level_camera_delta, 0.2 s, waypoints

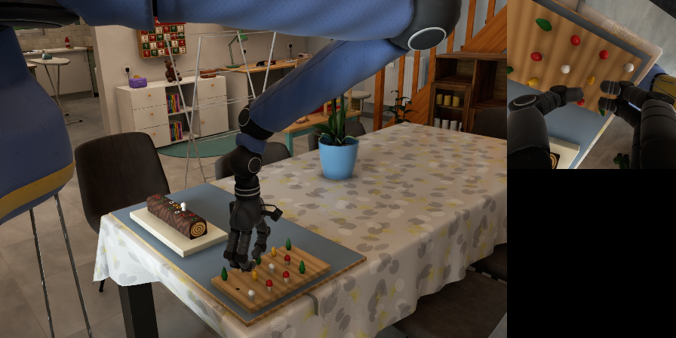R -31 590 974, 0 100 1, -50 1 -87, 24, tips 0 -24 158, 15 22 160, -15 22 160. Camera 670, -1 34 94, 100 4 0

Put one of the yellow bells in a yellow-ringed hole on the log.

R500518499500500500499t500500500i500500500m500500500
